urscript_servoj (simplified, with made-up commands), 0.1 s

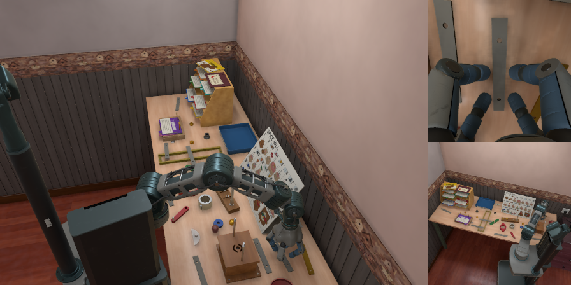R joints 109 13 55 68 0 57 21, -258 -577 34, -1 0 -100, -80 -60 1, 44, tips 0 -31 157, 31 0 157, 0 31 157, -31 0 157. Torso joints 587. Base. Camera -854 37 1184, 71 -36 -61, -45 -89 1
servoj([1.9091, 0.2200, 0.9522, 1.1947, 0.0035, 0.9884, 0.3607])
rq_move(186)
set_thumb([0.000, -0.031, 0.157])
set_index([0.031, 0.000, 0.157])
set_middle([0.000, 0.031, 0.157])
set_ring([-0.031, 0.000, 0.157])
set_torso([0.587])
set_base([0.000, 0.000, 0.0000])

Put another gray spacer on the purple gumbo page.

servoj([1.9276, 0.1947, 0.9723, 1.2034, 0.0035, 0.9567, 0.3681])
rq_move(187)
set_base([0.000, 0.000, -0.0004])
